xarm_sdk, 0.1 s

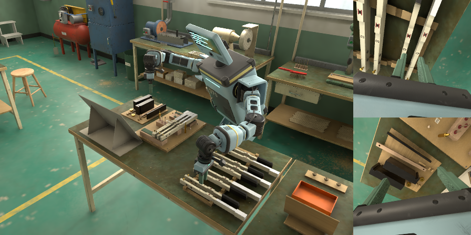R 489 -288 221, 0 0 -100, 35 94 0, 110. L 560 564 95, -1 -1 -100, 88 48 -1, 26. Base. Camera 1137 1405 1032, -39 -77 -50, -90 44 1
right.set_servo_cartesian([489.4, -288.3, 221.5, 179.8, 0.0, 159.4])
right.set_gripper_position(850)
left.set_servo_cartesian([560.1, 563.7, 95.3, -179.4, 0.1, 118.4])
left.set_gripper_position(200)
base.move(0.0, 0.0, 0.0)

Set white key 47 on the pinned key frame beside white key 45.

right.set_servo_cartesian([489.6, -288.4, 222.6, 179.6, 0.1, 159.4])
left.set_servo_cartesian([566.6, 587.7, 75.3, -180.1, 0.1, 113.9])
